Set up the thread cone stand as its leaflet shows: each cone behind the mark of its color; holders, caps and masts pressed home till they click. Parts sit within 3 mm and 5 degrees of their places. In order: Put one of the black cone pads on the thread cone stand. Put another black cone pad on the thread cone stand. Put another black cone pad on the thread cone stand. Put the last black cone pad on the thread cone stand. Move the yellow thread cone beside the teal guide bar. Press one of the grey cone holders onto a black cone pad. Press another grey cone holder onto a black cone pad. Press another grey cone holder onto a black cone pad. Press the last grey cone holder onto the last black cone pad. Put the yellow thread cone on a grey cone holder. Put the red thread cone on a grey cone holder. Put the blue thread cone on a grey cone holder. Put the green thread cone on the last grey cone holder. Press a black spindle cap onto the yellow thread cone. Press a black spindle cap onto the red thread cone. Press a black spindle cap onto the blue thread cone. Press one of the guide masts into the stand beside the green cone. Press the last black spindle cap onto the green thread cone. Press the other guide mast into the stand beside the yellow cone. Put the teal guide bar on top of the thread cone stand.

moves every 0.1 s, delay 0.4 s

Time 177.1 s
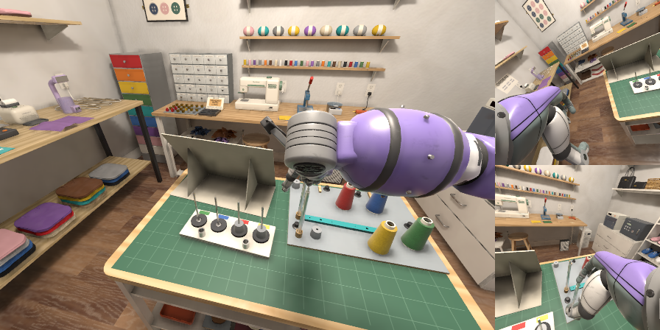C533 R530575345476592532580500561029t515517624i515577625m506544574r490540566e591536297 L380530286500600500519500402040t515491616i515416616m507457574r490460566e374529206

R528545508500499500500
R522546512
R518548515
R513546516
R508542516
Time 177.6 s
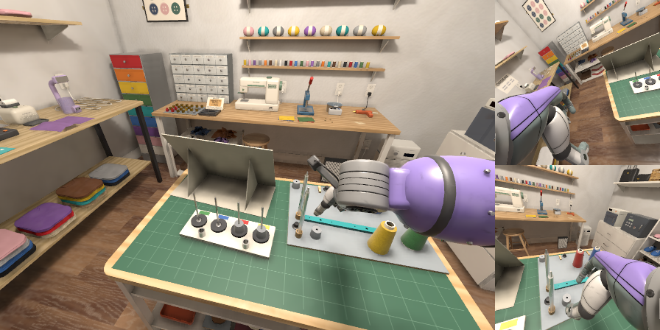C533 R550593344475592530578500562029t515517624i515577625m506544574r490540566e608542280 L380530286500600500519500402040t515491616i515416616m507457574r490460566e374529206

R505534514
R502525511e492507508
R501515507500500500500
R500507504
hold
